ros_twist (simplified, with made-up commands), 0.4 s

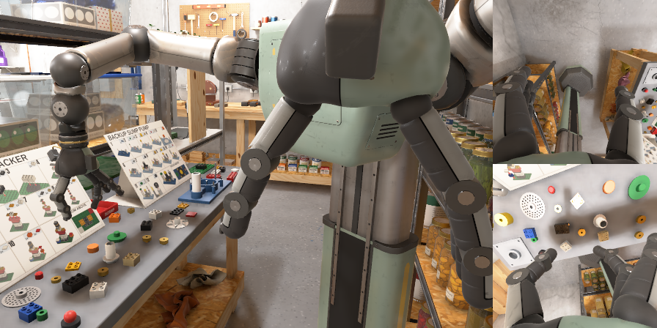R 487 -354 182, 0 0 -100, -88 -48 0, 57, tips 0 -38 144, 23 103 129, 0 37 146, -23 103 129. L 464 385 398, 0 -1 -100, 54 -84 0, 126, tips 0 76 145, 23 -74 147, 0 -74 147, -23 -74 147. Base. Camera 641 527 502, -56 -79 -25, -82 58 1

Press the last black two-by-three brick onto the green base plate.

right_twist: {linear: {x: 0.046, y: 0.040, z: -0.112}, angular: {x: 0.00, y: 0.00, z: 0.00}}
right_gripper: {position: 0.058}
right_thumb: {thumb_x: 0.000, thumb_y: 0.000, thumb_z: 0.000}
right_index: {index_x: 0.000, index_y: 0.000, index_z: 0.000}
right_middle: {middle_x: 0.000, middle_y: 0.000, middle_z: 0.000}
right_ring: {ring_x: 0.000, ring_y: 0.000, ring_z: 0.000}
left_twist: {linear: {x: 0.001, y: 0.002, z: -0.001}, angular: {x: 0.00, y: 0.00, z: 0.00}}
left_gripper: {position: 0.126}
left_thumb: {thumb_x: 0.000, thumb_y: 0.000, thumb_z: 0.000}
left_index: {index_x: 0.000, index_y: 0.000, index_z: 0.000}
left_middle: {middle_x: 0.000, middle_y: 0.000, middle_z: 0.000}
left_ring: {ring_x: 0.000, ring_y: 0.000, ring_z: 0.000}
cmd_vel: {linear: {x: 0.000, y: 0.000}, angular: {z: 0.002}}
